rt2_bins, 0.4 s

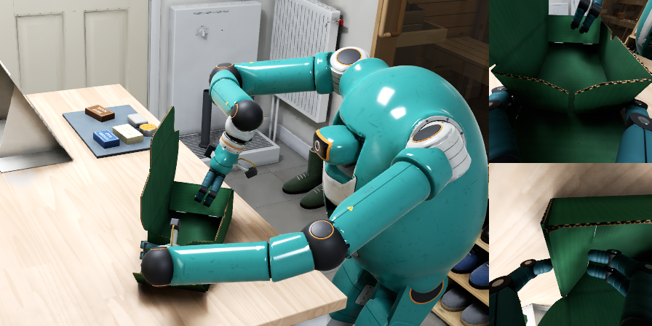R 437 -68 56, 37 -8 -93, 35 94 6, 45, tips 0 -32 130, 12 31 131, -12 30 131. L 520 115 22, -31 -82 -47, -93 37 -2, 126, tips 0 83 140, 12 -81 141, -12 -80 143. Base. Camera 761 1395 900, -25 -86 -44, -97 24 7

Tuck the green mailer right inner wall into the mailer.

0 126 122 119 117 121 125 191 128 131 128 128 127 128 128 123 128 128 128 128 128 128 128 0 128 128 128 128 128 128 128 128 128 128 128 128
